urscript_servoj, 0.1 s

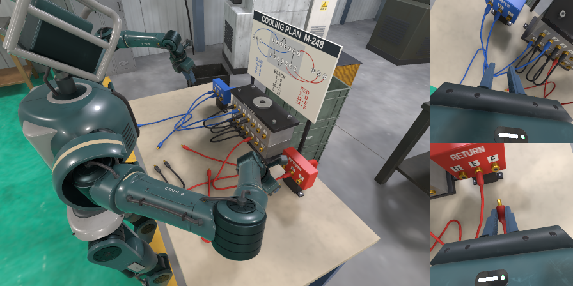R joints 101 53 -123 110 -129 50 75, 538 -257 134, 57 0 -82, 1 -100 1, 16. L joints 113 68 -102 114 -100 85 65, 475 337 290, 37 14 -92, 32 -95 -1, 28. Torso joints 480. Base. Camera 118 -634 808, 33 67 -67, 90 -44 1
servoj([1.7692, 0.9287, -2.1551, 1.9133, -2.2510, 0.8689, 1.3105]) # right
rq_move(217) # right
servoj([1.9671, 1.1867, -1.7859, 1.9953, -1.7484, 1.4858, 1.1299]) # left
rq_move(189) # left
set_torso([0.480])
set_base([0.000, 0.000, 0.0000])

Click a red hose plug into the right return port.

servoj([1.7102, 0.8729, -2.1455, 1.7847, -2.2296, 0.8081, 1.2779]) # right
rq_move(254) # right
